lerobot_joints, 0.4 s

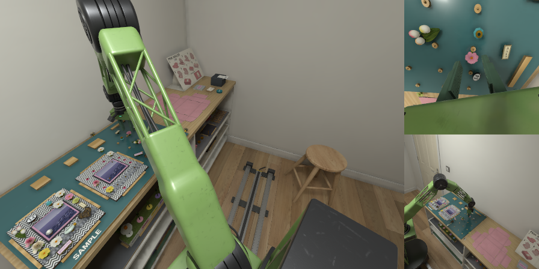R joints 12 41 98 0 41 41, 864 -175 50, 0 0 -100, 80 60 0, 42. Torso joints 538. Base. Camera -2 131 671, 52 -58 -63, -74 -67 0
{"j1.pos": 12.3, "j2.pos": 40.9, "j3.pos": 98.3, "j4.pos": 0.0, "j5.pos": 40.8, "j6.pos": 40.9, "grip.pos": 40, "t1.pos": 538.0, "forward.pos": 0.0, "left.pos": 0.0, "turn_left.pos": 0.0}

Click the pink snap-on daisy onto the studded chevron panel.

{"j1.pos": 12.3, "j2.pos": 41.7, "j3.pos": 98.8, "j4.pos": 0.0, "j5.pos": 39.4, "j6.pos": 41.0, "grip.pos": 40, "t1.pos": 538.0, "forward.pos": 0.0, "left.pos": 0.1, "turn_left.pos": 0.0}
